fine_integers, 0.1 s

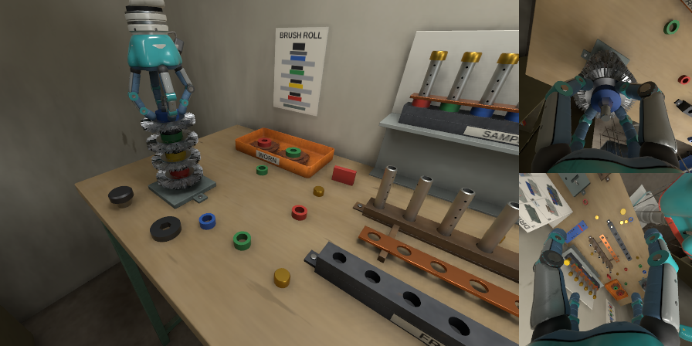R 354 -271 559, 0 0 -100, 0 100 0, 126, tips 0 -73 123, 72 0 123, 0 72 123, -72 0 123. L 455 401 179, -1 -1 -100, 89 -46 0, 41, tips 0 27 123, 32 0 123, 0 -27 123, -28 0 123. Base. Head 28 31. Camera 155 42 305, 75 40 -52, 47 -88 0
35393,-27087,55870,42,-31378,23,12610,0,-7257,12321,7239,0,12327,0,7240,12327,-7241,0,12326,45451,40090,17871,26776,16304,-187,4050,0,2712,12269,3170,0,12317,0,-2678,12250,-2801,0,12274,0,0,0,4858,5491

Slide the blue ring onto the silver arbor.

35391,-27062,55883,43,-31374,26,12610,0,-7253,12323,7235,0,12329,0,7235,12329,-7235,0,12329,45391,40132,18336,26777,16317,-243,6447,0,4068,12270,4423,0,12317,0,-4033,12251,-3761,0,12276,-2,-1,-3,4829,5493
